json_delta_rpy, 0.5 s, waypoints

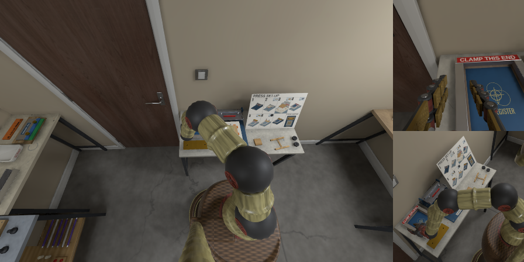R 665 298 926, 76 8 -64, 9 -100 -1, 44. Base. Camera 45 200 1895, 48 2 -87, 5 -100 0

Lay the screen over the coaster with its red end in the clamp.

{"arm": {"position": {"x": 0.2, "y": -4.6, "z": -44.7}, "rotation": {"roll": -0.1, "pitch": 0.2, "yaw": -0.1}}, "base": {"forward": 0.0, "left": 0.1, "turn_left": 0.0}}
